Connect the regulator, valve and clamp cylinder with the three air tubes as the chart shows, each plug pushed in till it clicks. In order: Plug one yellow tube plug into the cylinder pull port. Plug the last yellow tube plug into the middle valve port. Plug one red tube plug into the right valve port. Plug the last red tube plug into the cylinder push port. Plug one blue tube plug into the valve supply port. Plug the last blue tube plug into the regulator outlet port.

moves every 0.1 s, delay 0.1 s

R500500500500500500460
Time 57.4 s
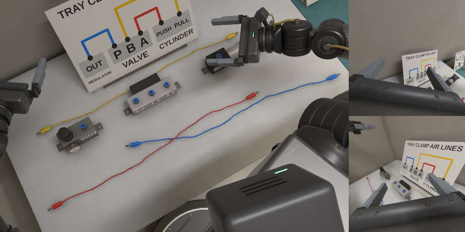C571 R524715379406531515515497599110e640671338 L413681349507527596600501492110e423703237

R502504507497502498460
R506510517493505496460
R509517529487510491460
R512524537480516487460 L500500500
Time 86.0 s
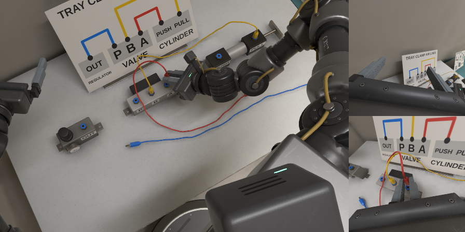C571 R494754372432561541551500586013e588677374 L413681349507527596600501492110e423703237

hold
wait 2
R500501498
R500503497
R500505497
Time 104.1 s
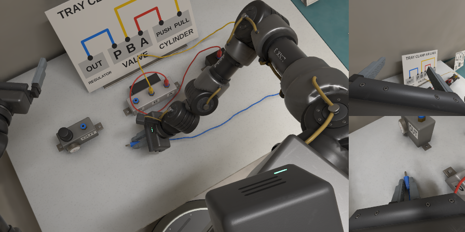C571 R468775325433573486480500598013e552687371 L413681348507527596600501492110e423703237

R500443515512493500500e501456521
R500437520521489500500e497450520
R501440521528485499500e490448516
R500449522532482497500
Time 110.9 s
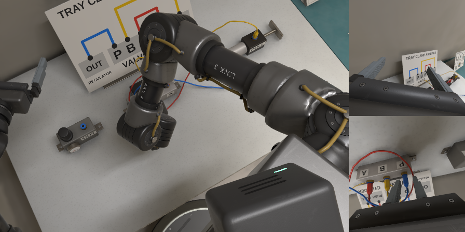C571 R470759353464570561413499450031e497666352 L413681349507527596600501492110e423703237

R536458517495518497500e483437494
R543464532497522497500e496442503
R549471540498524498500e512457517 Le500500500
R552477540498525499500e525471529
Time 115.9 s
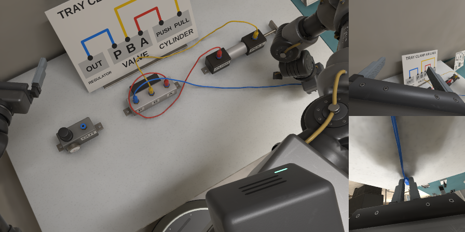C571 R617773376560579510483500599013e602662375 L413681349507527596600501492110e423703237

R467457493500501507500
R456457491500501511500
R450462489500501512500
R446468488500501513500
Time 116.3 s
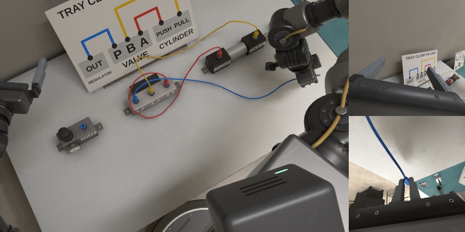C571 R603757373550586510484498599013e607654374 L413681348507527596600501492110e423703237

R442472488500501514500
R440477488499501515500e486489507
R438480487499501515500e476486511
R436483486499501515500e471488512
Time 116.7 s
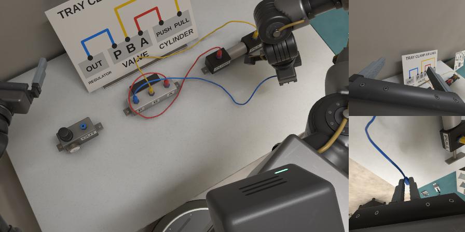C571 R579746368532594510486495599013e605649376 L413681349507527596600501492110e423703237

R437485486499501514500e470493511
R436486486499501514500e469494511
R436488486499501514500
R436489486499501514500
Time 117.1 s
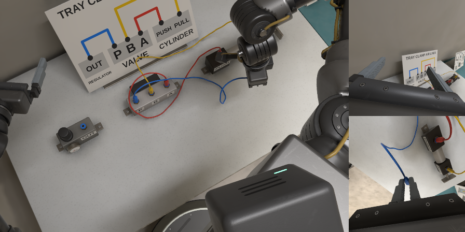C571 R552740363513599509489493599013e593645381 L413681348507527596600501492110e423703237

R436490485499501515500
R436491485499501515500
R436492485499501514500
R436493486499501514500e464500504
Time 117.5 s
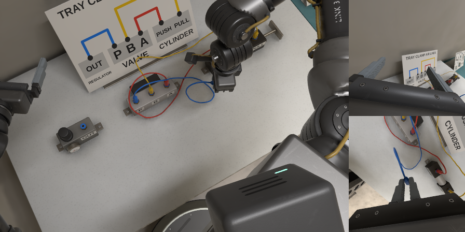C571 R526736357493599508492492599013e578645385 L413681348507527596600501492110e423703237

R435494486499501515500
R435495486498501515500
R436496486498501515500
R436497486498501515500
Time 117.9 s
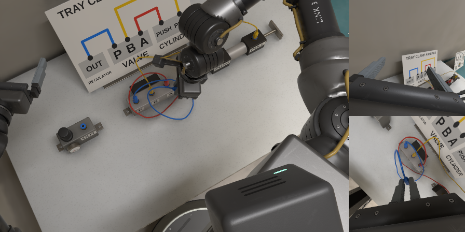C571 R498734351473596506495493600013e562646385 L413681348507527596600501492110e423703237

R437499486499501515500
R436500486499501516500
R435502485498500517500
R436506486498500517500
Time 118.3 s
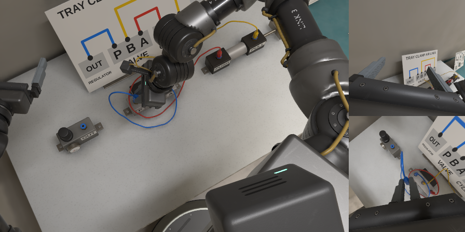C571 R468733344450587504498495600013e547656382 L413681348507527596600501492110e423703237

R438510486498501518500
R439515487497501519500
R442519488497501519500
R451524490498500517500e490541480
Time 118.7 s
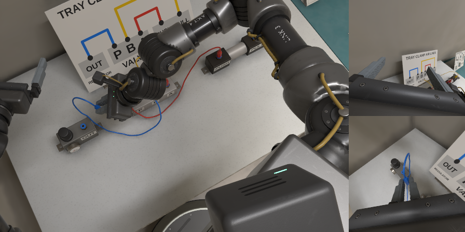C571 R444738339433574501500498600013e542668378 L413681348507527596600501492110e423703237

R462527492499500514500
R478525497500501509500
R492523499
R499514501500500501500
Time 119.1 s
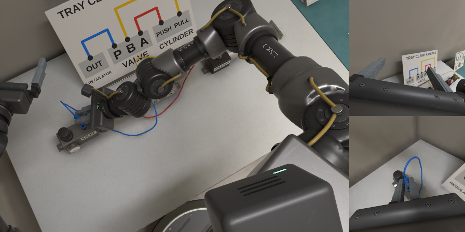C571 R430748336421562501501500600013e537683370 L413681348507527596600501492110e423703237

R501506501
hold
hold
R502502498
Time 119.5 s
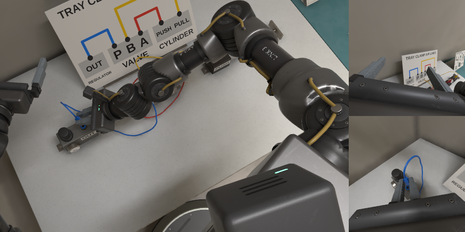C571 R430751336421562500500500600013e537685369 L413681349507527596600501492110e423703237

R503503496
R503504496
R502505497
R501507499
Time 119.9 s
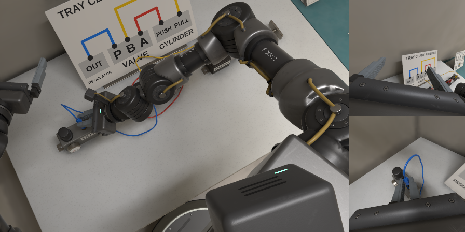C571 R431752335421562500500500600013e537686368 L413681348507527596600501492110e423703237

R501508500
R500509500
R500510499
R501512500
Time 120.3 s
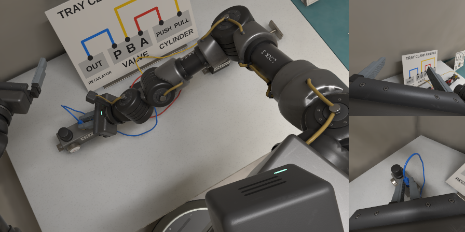C571 R431755335421562500500500600013e537688367 L413681348507527596600501492110e423703237

R501514500
R501514500
R501514500
hold
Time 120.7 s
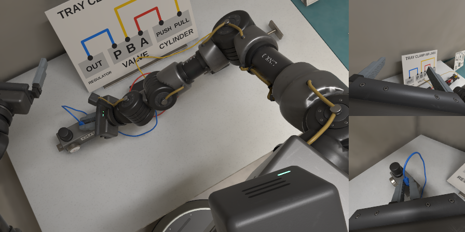C571 R431758335420560501500500600013e537690366 L414681348507527596600501492110e423703237

hold
R501505500
R501500500
R501499500
hold
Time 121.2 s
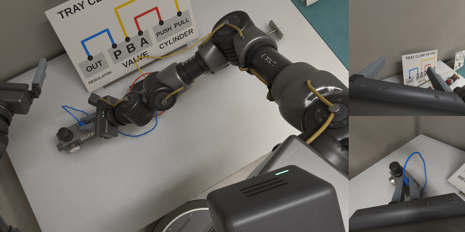C571 R431758335421561500501500600013e538690366 L413681348507527596600501492110e423703237

hold
hold
hold
R501501500
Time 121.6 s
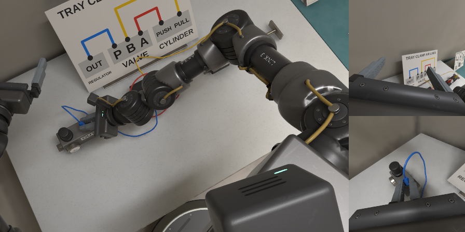C571 R431758335421562500500500600013e537690366 L413681348507527596600501492110e423703237

R501502500500500500518
R501503500
hold
hold
hold
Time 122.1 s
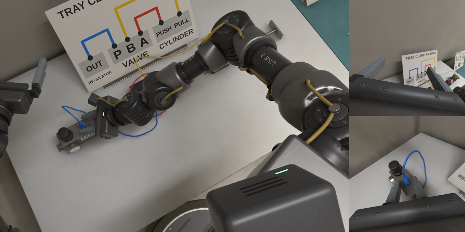C571 R432759335421562500500500600031e537690365 L413681348507527596600501492110e423703237

hold
R510491500
R521481499
R533470498
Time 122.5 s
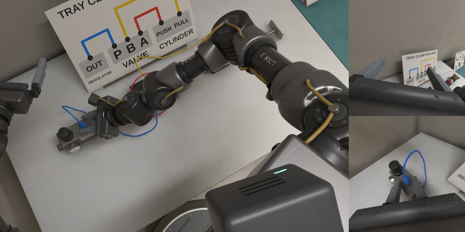C571 R434757335421562500500500600031e541688368 L413681348507527596600501492110e423703237

R541463495
R545460490
R545460483500500500540e530481515
R542463472500500500540
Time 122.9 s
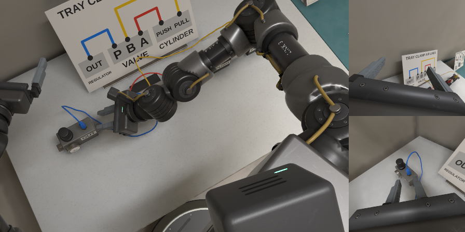C571 R449744333421562501501500600031e552683374 L413681349507527596600501492110e423703237

R537467465500500500540
R530475461500500499540
R523482462500500500540
R516489467500499500540
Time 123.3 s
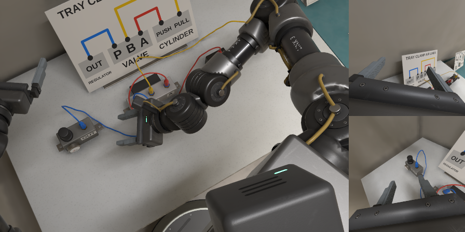C571 R465730320422562501501500600067e560681375 L413681348507527596600501492110e423703237

R510494476499500500529
R504497487
R501499495500500500500
hold
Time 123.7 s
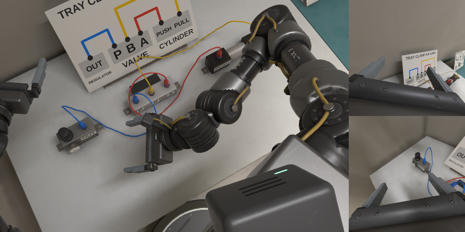C571 R470727309422562500501500600110e562691369 L413681348507527596600501492110e423703237

hold
hold
hold
R501500500
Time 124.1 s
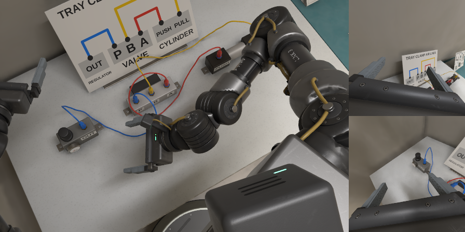C571 R469726309422562500500500600110e561692369 L413681348507527596600501492110e423703237

hold
hold
hold
hold
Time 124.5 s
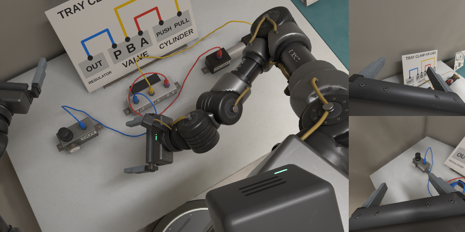C571 R470726309422562500500500600110e562692369 L413681348507527596600501492110e423703237

hold
hold
hold
hold
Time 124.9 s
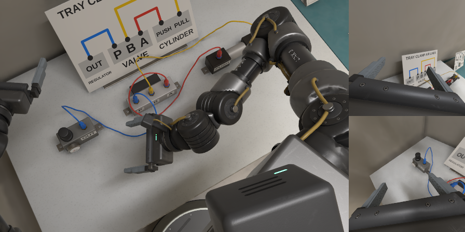C571 R470726309422562500500500600110e562692369 L413681348507527596600501492110e423703237

hold
hold
hold
hold
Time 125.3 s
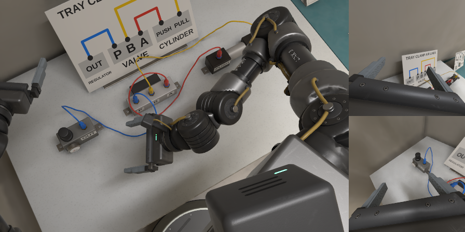C571 R470726309422562500500500600110e562692369 L413681348507527596600501492110e423703237

done
